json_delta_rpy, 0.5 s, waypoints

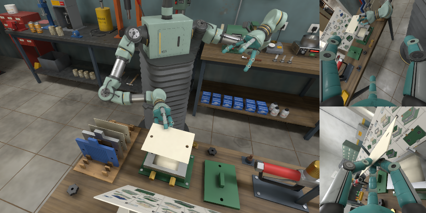R 588 -202 200, 99 -16 3, 4 3 -100, 0, tips 0 -9 146, 6 4 146, -6 4 146. L 434 219 403, 14 -78 -61, -98 -18 0, 142, tips 0 82 147, 71 -41 147, -71 -41 147. Base. Camera 1038 -381 747, -72 24 -66, 32 95 0

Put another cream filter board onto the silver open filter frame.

{"right": {"position": {"x": -6.4, "y": 1.2, "z": -58.9}, "rotation": {"roll": -2.6, "pitch": -5.4, "yaw": 1.1}, "thumb": {"thumb_x": 0.0, "thumb_y": 8.5, "thumb_z": -3.9}, "index": {"index_x": -9.9, "index_y": -6.9, "index_z": -6.2}, "middle": {"middle_x": 9.8, "middle_y": -5.7, "middle_z": -6.5}}, "left": {"position": {"x": 0.1, "y": 0.2, "z": 0.0}}, "base": {"forward": 0.2, "left": 0.1, "turn_left": 0.0}}
